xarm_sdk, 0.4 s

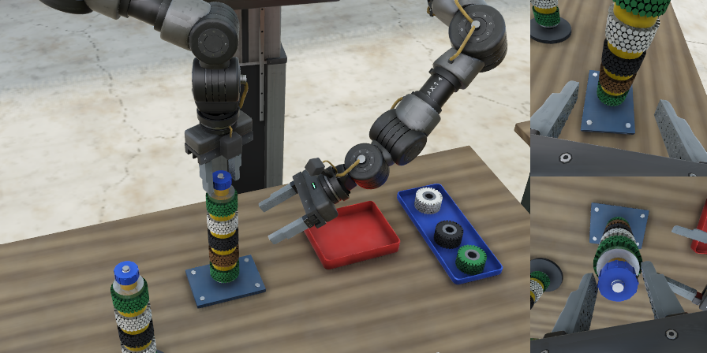R 527 -143 1032, 0 0 -100, -47 88 0, 47. L 525 -51 912, 2 -87 -50, -100 -2 0, 80. Camera 1532 -260 1890, -75 15 -64, 19 98 1
right.set_servo_cartesian([526.9, -142.6, 1032.2, 179.8, 0.1, -151.8])
right.set_gripper_position(362)
left.set_servo_cartesian([525.4, -50.5, 912.2, -179.7, -60.0, -89.2])
left.set_gripper_position(618)

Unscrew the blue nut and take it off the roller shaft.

right.set_servo_cartesian([526.8, -142.6, 1031.8, 180.1, 0.0, -202.4])
left.set_servo_cartesian([525.4, -50.4, 912.3, -179.7, -60.0, -89.2])
